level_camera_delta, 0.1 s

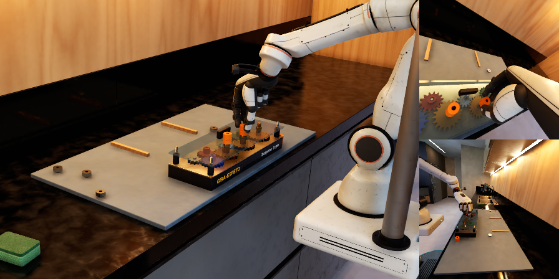R 139 604 1730, -2 100 1, -29 -1 96, 20, tips 22 45 176, 35 87 179, 8 86 177, -15 61 79, -31 60 72. Base. Camera 736, 2 36 93, 100 -5 0

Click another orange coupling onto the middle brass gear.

R508479509500497500513t500492500i499509499m500508500r500499502l500500504 B500500500
